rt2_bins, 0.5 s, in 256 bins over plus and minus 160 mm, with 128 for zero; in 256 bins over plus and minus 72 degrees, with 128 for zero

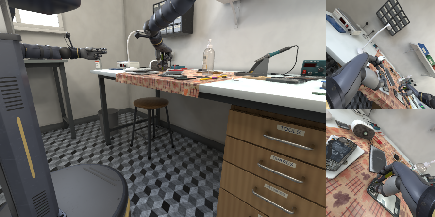R 555 -161 818, 15 2 -99, 99 0 15, 23, tips 14 28 125, 24 66 126, 6 66 125, -10 40 66, -21 39 59. L 470 229 905, 29 -96 0, -96 -29 0, 35, tips 15 -22 124, 24 -72 125, 6 -72 125, -10 -40 66, -22 -39 59. Base. Camera -283 -670 856, 82 49 -29, 52 -86 0

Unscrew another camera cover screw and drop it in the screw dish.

0 129 130 128 128 127 47 195 128 128 128 128 128 128 128 128 128 128 128 128 128 128 128 128 128 128 128 128 128 163 128 128 128 128 128 128 128 128 128 128 128 128 128 128 128 128 128 128
